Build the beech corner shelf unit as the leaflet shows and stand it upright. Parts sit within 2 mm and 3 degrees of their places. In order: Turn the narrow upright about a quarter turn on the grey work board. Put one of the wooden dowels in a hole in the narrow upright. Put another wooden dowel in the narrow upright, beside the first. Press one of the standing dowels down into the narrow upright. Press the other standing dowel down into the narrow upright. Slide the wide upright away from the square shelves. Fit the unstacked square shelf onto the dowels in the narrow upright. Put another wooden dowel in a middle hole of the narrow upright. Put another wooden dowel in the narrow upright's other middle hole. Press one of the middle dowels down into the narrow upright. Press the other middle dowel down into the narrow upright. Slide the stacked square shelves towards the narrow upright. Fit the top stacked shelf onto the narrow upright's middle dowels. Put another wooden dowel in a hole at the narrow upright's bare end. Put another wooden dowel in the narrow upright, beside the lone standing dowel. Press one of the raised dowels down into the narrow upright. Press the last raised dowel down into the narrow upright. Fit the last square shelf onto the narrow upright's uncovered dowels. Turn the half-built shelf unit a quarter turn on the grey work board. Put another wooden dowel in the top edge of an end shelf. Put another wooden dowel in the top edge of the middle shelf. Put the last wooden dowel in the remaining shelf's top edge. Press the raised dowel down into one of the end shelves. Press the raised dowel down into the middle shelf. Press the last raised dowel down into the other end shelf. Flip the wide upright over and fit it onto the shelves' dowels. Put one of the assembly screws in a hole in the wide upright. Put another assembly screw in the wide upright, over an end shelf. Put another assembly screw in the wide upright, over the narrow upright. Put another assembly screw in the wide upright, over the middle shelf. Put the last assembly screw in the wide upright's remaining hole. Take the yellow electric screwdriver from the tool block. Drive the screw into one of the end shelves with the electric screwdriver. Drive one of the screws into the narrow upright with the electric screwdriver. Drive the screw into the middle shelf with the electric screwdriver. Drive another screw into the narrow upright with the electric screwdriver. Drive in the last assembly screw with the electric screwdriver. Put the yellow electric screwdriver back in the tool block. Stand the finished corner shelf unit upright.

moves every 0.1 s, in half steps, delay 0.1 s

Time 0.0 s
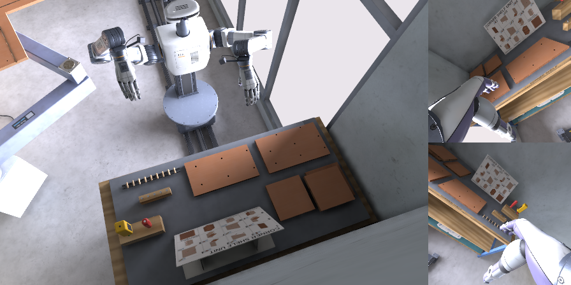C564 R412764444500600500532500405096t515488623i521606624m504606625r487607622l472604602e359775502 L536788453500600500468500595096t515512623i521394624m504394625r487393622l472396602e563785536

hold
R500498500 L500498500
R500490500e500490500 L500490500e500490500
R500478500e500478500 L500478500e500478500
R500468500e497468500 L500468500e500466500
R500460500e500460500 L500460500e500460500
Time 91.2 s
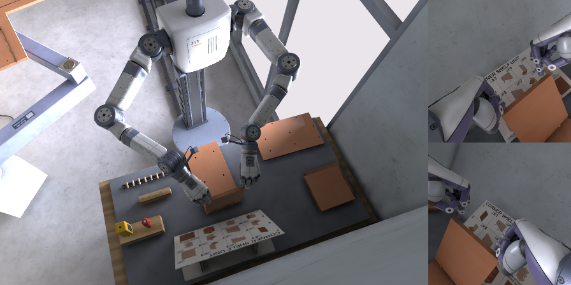C564 R497789326542588475561453437000t521544580i517546624m506544574r490540566l478539560e394757399 L528789338489588454497546588000t521456581i518454624m506457574r489459566l478461560e575739450

R506528506 L496526501i499498501
R500532503 L499532501
R500536500500500500500 L501536499501500501500
R503544494 L502544493
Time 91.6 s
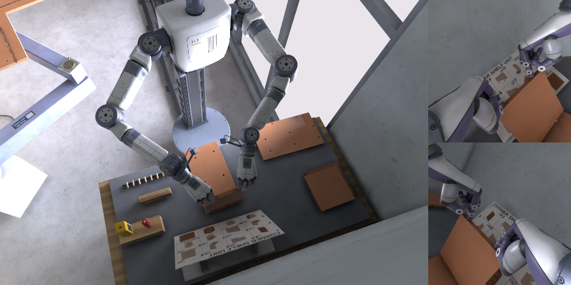C564 R498793327542587475564452441000t521544580i517549625m506544574r490540566l478539560e395757399 L527793338490587452502549587000t521456581i517451625m506457574r489459566l478461560e575743450

R504552490503500503500 L502552490
R506560489i500497499 L502560487
R506566489 L503566486
R506574486i500496499 L505574482
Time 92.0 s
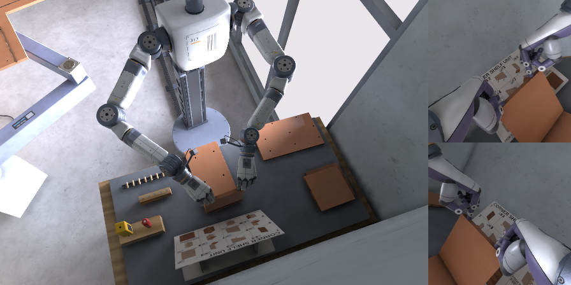C564 R498795327544586473564449442000t521544580i517551625m506544574r490540566l478539560e396759399 L527795339489586450502550587000t521456581i517449626m506457574r489459566l478461560e574747451

R507582482 L505580479i501505499
R507578482i501495498 L505578479
R507572485 L502570479
R507548490i502487496 L500548483
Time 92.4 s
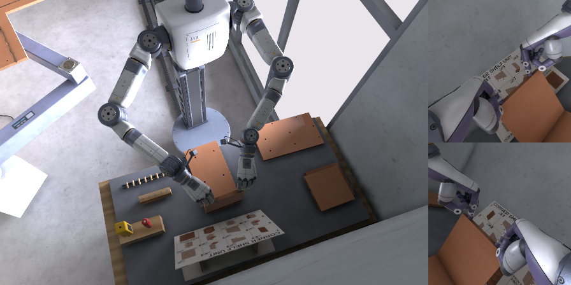C564 R498796327545585472563448442000t521544580i516558627m506544574r490540566l478539560e397760399 L527796339490585449501551586000t521456581i515441627m506457574r489459566l478461560e573749451

R507524493i503483495 L499522487i502514496e503478497
R507508496i503482494 L499506490i502515496e504468496
R503494497i502488496 L500494492i502511496e503466497
R500482500 L500480497i502509497
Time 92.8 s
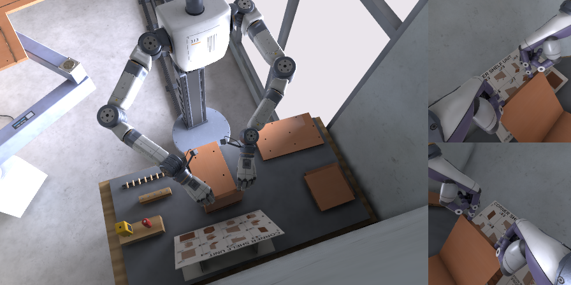C564 R499795327543587474564451441000t521544580i517547624m506544574r490540566l478539560e395759399 L527795338489587452502549587000t521456581i517451625m506457574r489459566l478461560e575744450

R497470503i501493497 L500470503i502510496
R499472504i500499500 L499474504i500501500
Ri500502501 L500488503i499497501
Ri499504501 Li499494502
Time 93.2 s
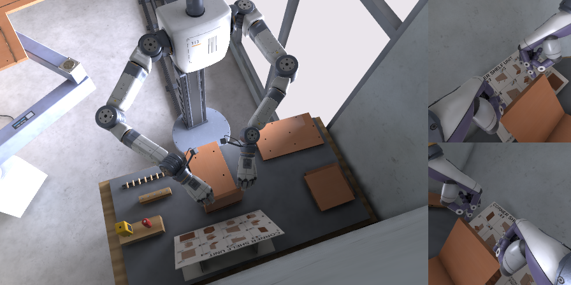C564 R498790327542588475565452440000t521544580i518543623m506544574r490540566l478539560e395757399 L527791338489587453501548588000t521457581i518458623m506457574r489459566l478461560e575740450

Li499498501
Ri500502501
Li500498501
Li500498501
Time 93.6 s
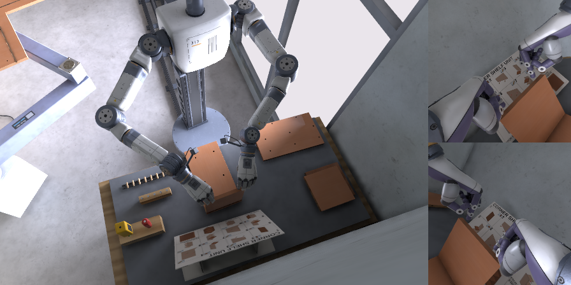C564 R499791326541588476565453440000t521544580i518545624m506544574r490540566l478539560e395757399 L527791338489588453501547588000t521456581i518454624m506457574r489459566l478461560e575740450

R500500503i499502501
hold
hold
hold
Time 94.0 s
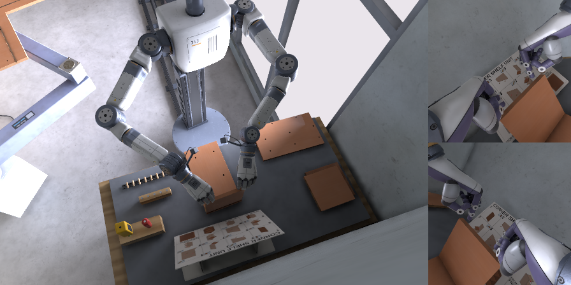C564 R499791327541588476565453440000t521544580i517547624m506544574r490540566l478539560e395757399 L527791338489588453501547588000t521456581i518452624m506457574r489459566l478461560e575740450

hold
Rt500500502i499504501
Rt499498518i498518504
Rt497481538i497538504
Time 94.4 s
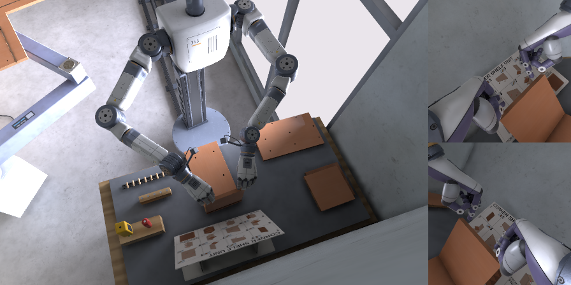C564 R498791327541588476565453440000t521544584i516552626m506544574r490540566l478539560e395757399 L527791338489588453501547588000t521456581i518452624m506457574r489459566l478461560e575740450

Rt496458541i499549499l501500500
Rt496448526i500541496
hold
Rt499481498
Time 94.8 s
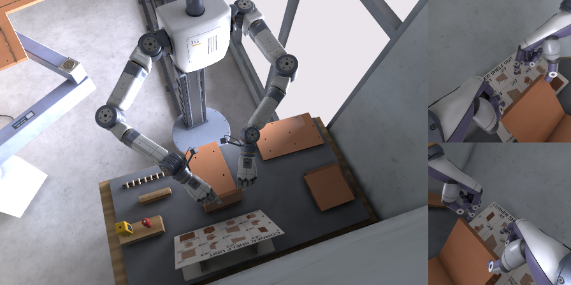C564 R498791327541588476565453440063t516495625i515603624m506544574r490540566l478539560e395757399 L527791338489588453501547588000t521456581i518452624m506457574r489459566l478461560e575740450

Rt499493498
hold
hold
hold
R497502503500502500500t500502501i500498501 L499500504
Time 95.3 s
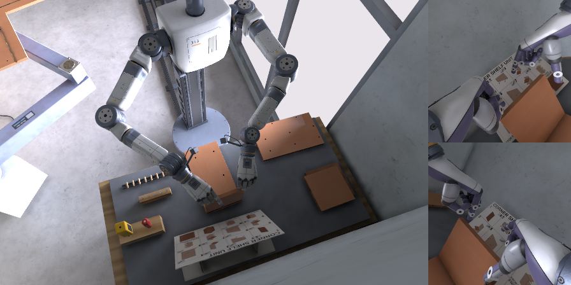C564 R498791327541588476565453440072t515488623i515605624m506544574r490540566l478539560e395757399 L527791338489588453501547588000t521456581i518452624m506457574r489459566l478461560e575740450

R487510513497512500500t500515501i500483499 L495500518
R476518524493522498500t500516500i500483498e475550532 L490500535
R468522531490528498500t501513501i500486496e474572545 L489502547
R458526535487536498500t501506500i501487483 L499512554500502500500
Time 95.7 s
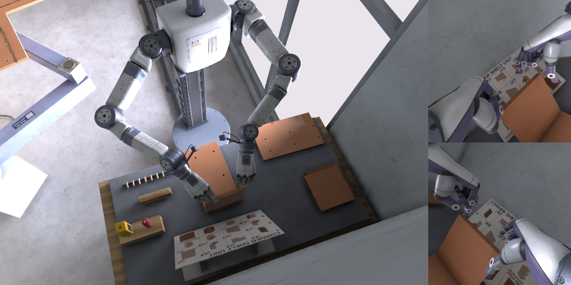C564 R494794331538586467556450434048t514502625i515588622m506544574r490540566l478539560e391766405 L525791344489588453501547588000t521456581i518452624m506457574r489459566l478461560e579741453

R451530539484544498500i501489485 L513524560497504500500
R448532542482548498500i501490488 L523532561e549528542
R441540549482556498500t500503494i501491497 L536544566499504501500e552528547
R431548558477568497500t500510487i501488500e516606591 L553556569497508500500
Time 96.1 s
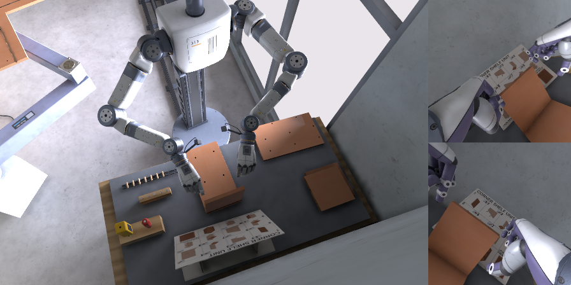C564 R482801338525581446531441425039t516505624i516574607m506544574r490540566l478539560e387782419 L529797357488587452503549587000t521456581i518452624m506457574r489459566l478461560e589747462

R421554565477578494500t500511483i501489500e537614604 L565570576496510501500
R420552567480582486500t500510487i500495500e552604603 L572572578496510501500
R427548560486582471500t501509493i501497500e562588590 L574572579496508501500
R436544551491578456500t501510498i500498500e572574578 L574574579496508501500
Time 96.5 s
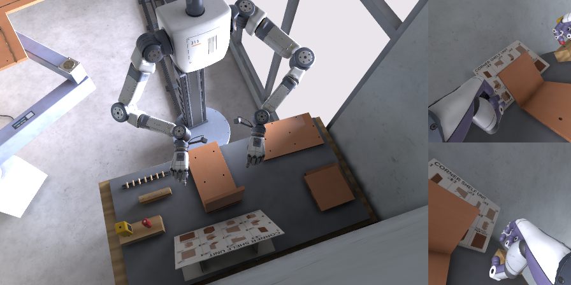C564 R464810351499571430481431430021t516518607i518565608m506544574r490540566l478539560e395803439 L543812373485585450509552585000t521456581i518452624m506457574r489459566l478461560e601758480

R444538543494576448500t501511499e577560565 L568576576496508501500
R447536540497574445500t501509500i500499500e578548555 L564582572496508501500
R447536540497572445500t500500499i500497499r500500499l501500499e580540551 L550584555496508501500
R447538540495572443500t501500500i500499500r500499500l501500500e577532545 L529580530
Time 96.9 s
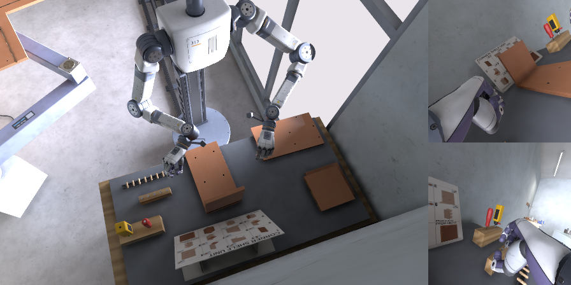C564 R451817359490571431425448458009t517529607i518563608m506544574r490540566l478539560e410813452 L556828388481583448513555583000t521456581i518452624m506457574r489459566l478461560e604773501

R448538539497572442500t500501500r500499500e576526538 L508558509
R447538537497574442500i500501500r500500501e566518525 L500528500
R450548535498568446500t500501499i500499499r500501500e555512522
R456564532498560452500t500502500i500501500e549510528
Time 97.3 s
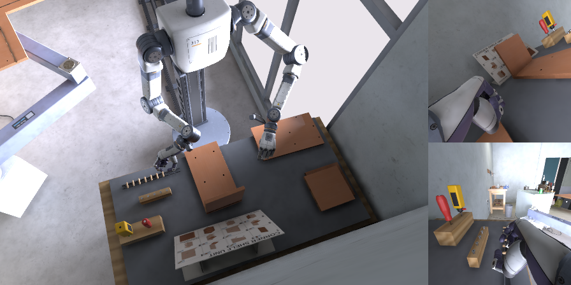C564 R439826367485575435401484505009t517530606i518563608m506544574r490540566l479539560e422817459 L557836389481583448513555583000t521456581i518452624m506457574r489459566l478461560e601780504

R470576524499542465500e538508530 L500500500
R487576513500520483500e519504523
R499558504e505502514
R501528499500500500500
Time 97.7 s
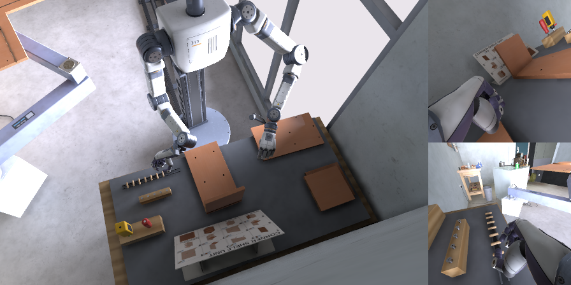C564 R435840371485577438403500524008t517531607i518563608m506544574r490541566l479539560e427819465 L557836389481583448513555583000t521456581i518452624m506457574r489459566l478461560e601780504

Ri500499500
hold
hold
hold
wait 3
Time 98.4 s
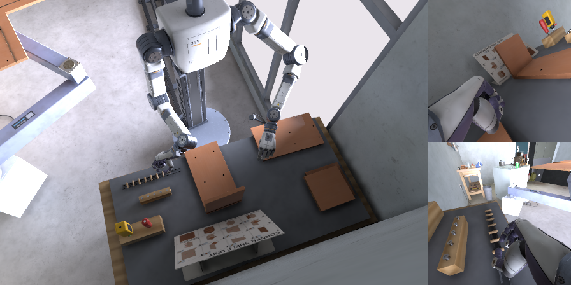C564 R435841370485577438403500524007t517531607i518563608m506544574r490541566l479539560e427819465 L557836389481583448513555583000t521456581i518452624m506457574r489459566l478461560e601780504

R501510499
R500520500
R500522500
R500516500
R500510500
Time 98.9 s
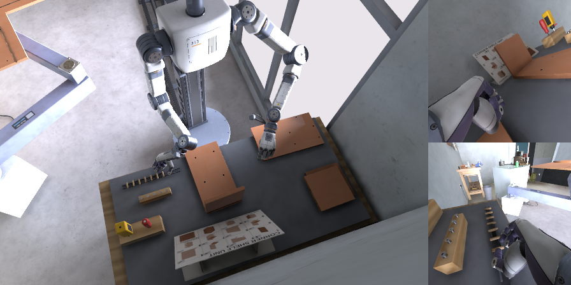C564 R436844370485577437403500524007t517531607i518563608m506544574r490541566l479539560e427819465 L557836389481583448513555583000t521456581i518452624m506457574r489459566l478461560e601780504

hold
hold
hold
Rt500504500i500495500
hold
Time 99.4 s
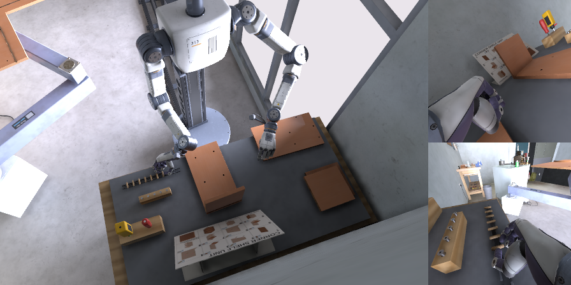C564 R435845370485577438403500524006t517532607i518562608m506544574r490541566l479539560e427819465 L557836389481583448513555583000t521456581i518452624m506457574r489459566l478461560e601780504

Rt500504500i500495500
Ri501494500
Rt500502500i501495500
Rt500497500i501495500
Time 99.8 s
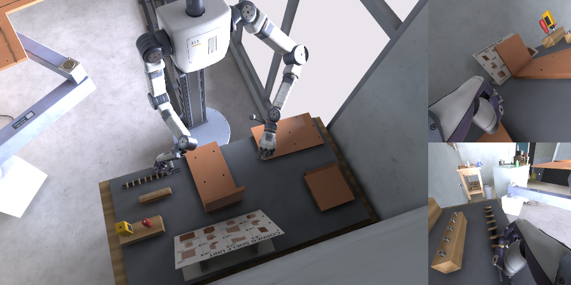C564 R435845370485577438403500524000t517536607i519556608m506544574r490541566l479539560e427819465 L557836389481583448513555583000t521456581i518452624m506457574r489459566l478461560e601780504

Rt500498499i500499499
Rt500500498i500498498m500500498r500500498l500500498
R500496500m500500497r500500497l500500497
R500488500t500503499i500498499m500500497
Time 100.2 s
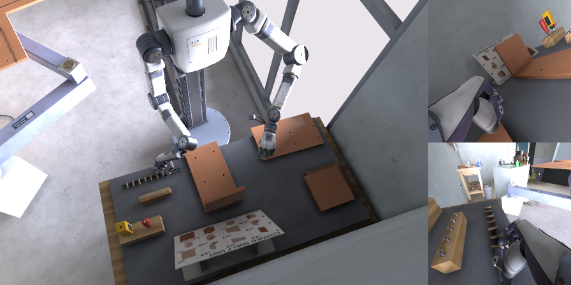C564 R436845370485577438403500524000t517535605i519554607m506544572r490540565l479539558e427819465 L557836389481583448513555583000t521456581i518452624m506457574r489459566l478461560e601780504

R500476500m500500497r500500497l500500498
R500470500m500500497l500501498
R500458500i500498499r500501498
R500444500e497498483
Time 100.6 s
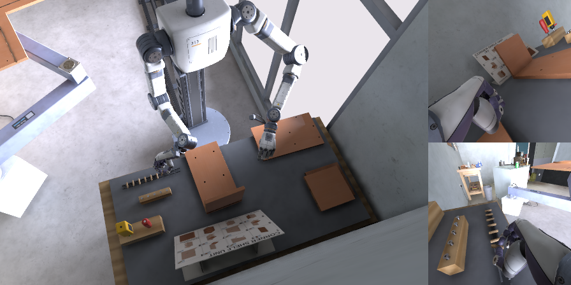C564 R436839370485577438403500524000t517535606i519554607m506544569r490541562l478540556e428819464 L557836389481583448513555583000t521456581i518452624m506457574r489459566l478461560e601780504

R513436499501488510500e486496480
R534438498502466528500r500500499e471494481
R555456497504446544500e455494488
R565480498503434552500e455494502
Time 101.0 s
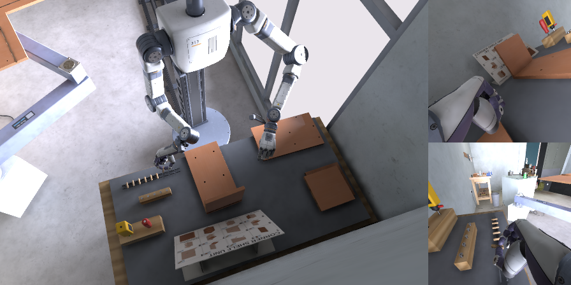C564 R442826370485575435402483502000t517535606i519554607m506544569r490541561l478540555e422818461 L557836389481583448513555583000t521456581i518452624m506457574r489459566l478461560e601780504

R569498497505430557500e459496512
R569502497505428557500
R569502497505428557500
R569500497505428557500
